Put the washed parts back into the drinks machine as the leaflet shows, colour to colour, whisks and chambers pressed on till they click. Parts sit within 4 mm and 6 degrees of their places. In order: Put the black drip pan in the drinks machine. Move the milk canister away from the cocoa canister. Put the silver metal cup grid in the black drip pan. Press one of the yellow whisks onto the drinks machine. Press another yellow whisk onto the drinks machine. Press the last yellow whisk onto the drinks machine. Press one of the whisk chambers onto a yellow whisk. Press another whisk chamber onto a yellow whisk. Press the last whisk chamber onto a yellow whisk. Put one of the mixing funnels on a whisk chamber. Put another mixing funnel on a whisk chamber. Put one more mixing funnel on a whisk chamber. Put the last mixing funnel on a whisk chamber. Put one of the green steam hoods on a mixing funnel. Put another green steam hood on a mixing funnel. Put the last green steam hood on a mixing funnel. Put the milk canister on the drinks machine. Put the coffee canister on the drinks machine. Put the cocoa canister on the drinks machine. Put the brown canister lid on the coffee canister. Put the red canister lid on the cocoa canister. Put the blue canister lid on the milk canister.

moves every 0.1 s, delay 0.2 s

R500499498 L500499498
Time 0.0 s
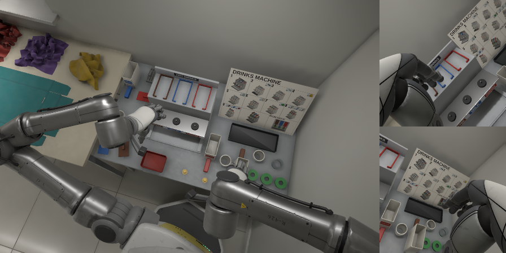C571 R530699270500600500554500584103t509490633i525612635m507613635r489613631e589611219 L467707318500600500446500416104t509510633i525388635m506387635r489387631e368668292

hold
Lr499511501
Lr499545493
Li501500500r500563468
Lr501552444
Lr502523451
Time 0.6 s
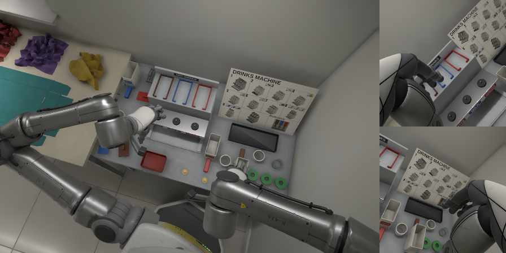C571 R530699270500600500554500584103t509490633i525612635m507613635r489613631e589611219 L467707318500600500446500416104t509510633i525388635m506387635r487434622e368668292

hold
Lr500500492
hold
hold
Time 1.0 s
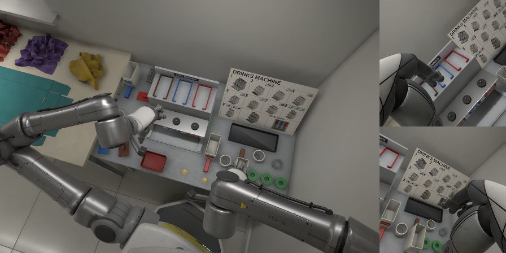C571 R530699270500600500554500584103t509490633i525612635m507613635r489613631e589611219 L467707318500600500446500416104t509510633i526388635m506387635r489457572e368668292

Le501504503
hold
Le501507506
hold
Le502508507
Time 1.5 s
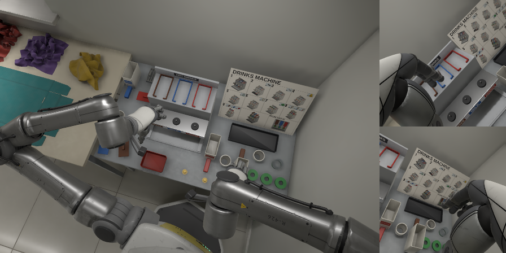C571 R530699270500600500554500584103t509490633i525612635m507613635r489613631e589611219 L467707318500600500446500416104t509510633i526388635m506387635r489457572e368670293

Le502509507
Le502510508
Le503509508
Le503510509
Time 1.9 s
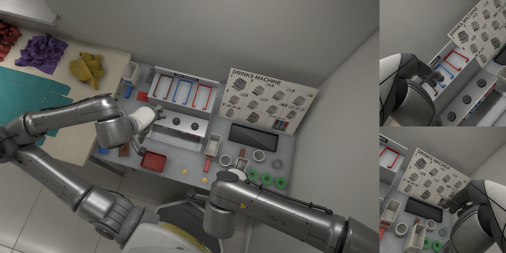C571 R530699270500600500554500584103t509490633i525612635m507613635r489613631e589611219 L467707318500600500446500416104t509510633i526388635m506387635r489457572e368672295

Le503511509
Le504512510
Le506515513
Le506518515
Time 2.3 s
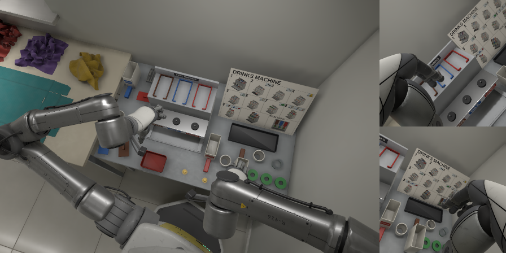C571 R530699270500600500554500584103t509490633i525612635m507613635r489613631e589611219 L467707318500600500446500416104t509510633i526388635m506387635r489457572e369677299

Le508521517
Le512525521
Le514528523
Le520531526
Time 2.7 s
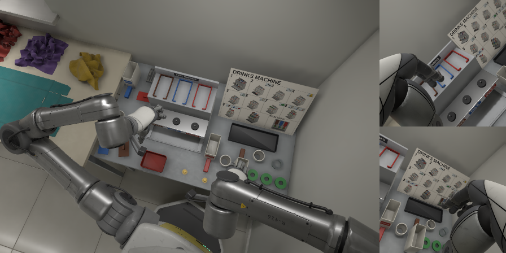C571 R530699270500600500554500584103t509490633i525612635m507613635r489613631e589611219 L467707318500600500446500416104t509510633i526388635m506387635r489457572e373687307

Le524532527
Le523529524
hold
hold
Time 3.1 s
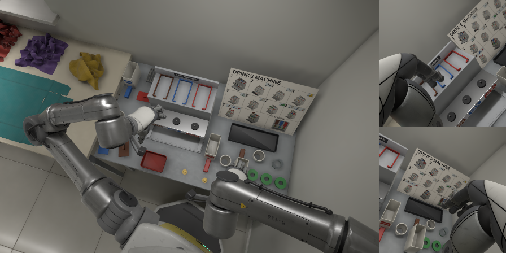C571 R530699270500600500554500584103t509490633i525612635m507613635r489613631e589611219 L467707318500600500446500416104t509510633i526388635m506387635r489457572e382699317

hold
R495497504500502500500 L506504502t500497501i500502501m500501500e497496498
R490494511500504500500 L513509508500499500500t501493501i500506501m500505500e494485494
R483490519500507500500 L521516515t502490501i500509501m500508500e492476493
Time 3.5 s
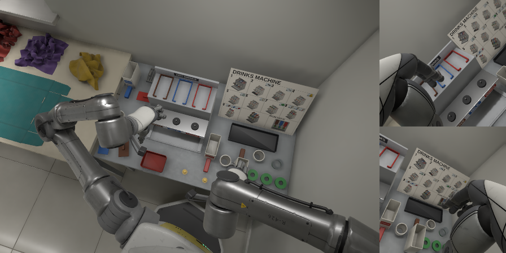C571 R530699269500600500554500584103t509490633i525612635m507613635r489613631e589611219 L467707318500600500446500416104t509510633i526388635m506387635r489457572e383700318

R477486524500510500500 L526521519500498500500t502490500i500508499m500510500e503481503
R475482529501514500500 L532526522501498499500t501491500m500511500
R476478531501516500500 L537528524501498499500t501491500m500511500
R486477527501515500500 L540530524501498499500t502491500i500503499m500511500
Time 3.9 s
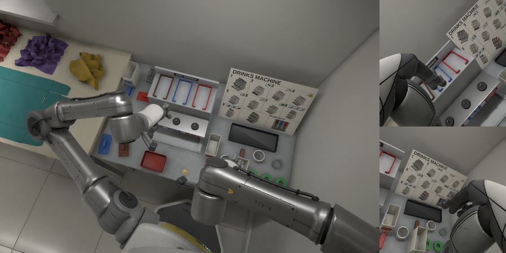C571 R522694278500600499563500577103t509490633i525612635m507613635r489613631e576609227 L476714325499600499448499415083t511498634i525400637m506397635r489457572e385693320

R498477519501513500500 L541530523501497499500t502491500i500507500m500510500
R514478508501513501500 L541531520501497499500t502491500i500510500m500510500
R525477499501513501500e507496489 L542531518501497499500t501491500i500510500m500511500
R534479493501514500500e513495484 L542531516501497499500t501491500i500510500m500511500
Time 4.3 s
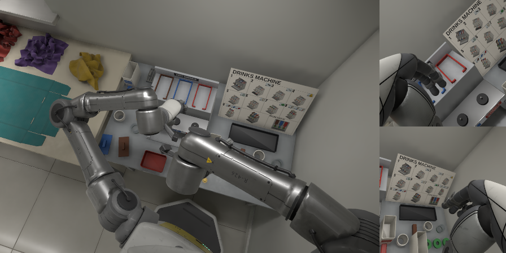C571 R518685289500600500578500562103t509490633i525612635m507613635r489613631e569608230 L492727335499600499451499413063t512487634i526405635m506411635r489457572e401704331

R536481490500514500500e516497483 L542531515501496499500t501491500i500511500m500511500
R534485489500512500500 L542533514501496499500t501491500i500511500m500511500
R529488490500509499500 L543533512501496499500t502490500i500511500m500511500
R521492492500506499500 L544533508501497499500t502490500i500511500m500505500e542529505
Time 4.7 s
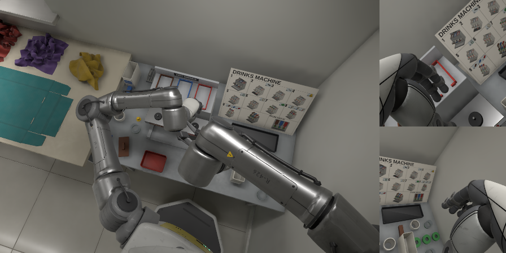C571 R531677287499600500589501546103t509490633i525612635m507613635r489613631e576606222 L509740342499600499455499411038t514476634i526419635m506425635r489457572e418715337

R514494494500504499500 L544533505501497499500t501496500i500511500m500504500
R507497495 L544533502501496499500t501497500i500505500
R503498497 L544533499501496500500t500500499i500501500m500501500
L545533495501496500500t501489497i499504499m500506498r500500498e544515499
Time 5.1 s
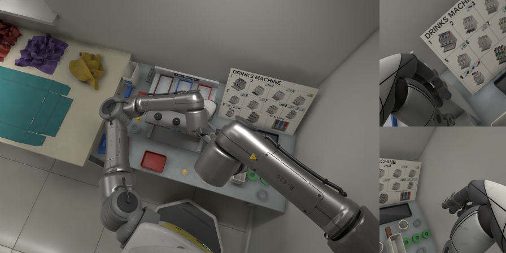C571 R539674285500600500592500538103t509490633i525612635m507613635r489613631e580607219 L526754346499600499459499409017t516467634i526433636m506433636r489457572e435725338

L546532493501497499500t500499500i500502500m500501500r500500499e543510498
L545532491501497499500t500497499i500503499m500502499e543504498
L544531489501497499500t501486495i499508497m500506497r500499498e544502497
L544531486501497499500t500502501i500499500m500498500r500500501e545506493
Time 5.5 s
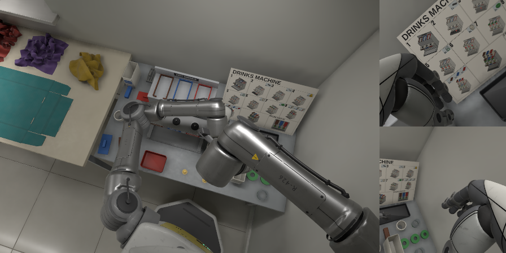C571 R540674285500600500592500538103t509490633i525612635m507613635r489613631e580606219 L544768344499600499464499407010t517462633i525435635m506437635r489457571e453729338

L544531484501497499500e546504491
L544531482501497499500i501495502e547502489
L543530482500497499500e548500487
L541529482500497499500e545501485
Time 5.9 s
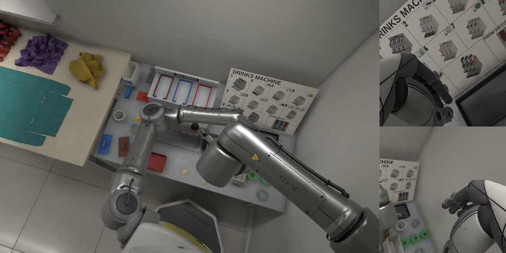C571 R540674285500600500592500538103t509490633i525612635m507613635r489613631e580606219 L562781339499600500468500405011t516462634i525435635m506436635r489457571e471730335

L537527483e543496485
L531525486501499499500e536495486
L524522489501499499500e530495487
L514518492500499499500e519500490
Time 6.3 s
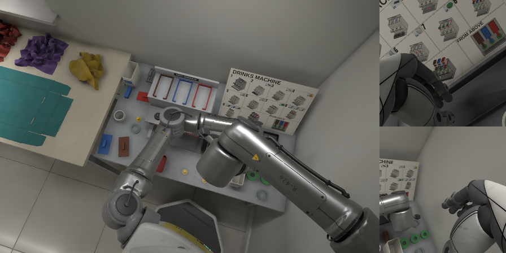C571 R540674284500600500592500538103t509490633i525612635m507613635r489613631e580606219 L578793333499600500471500404013t516464634i526435635m506435635r489457572e489728329

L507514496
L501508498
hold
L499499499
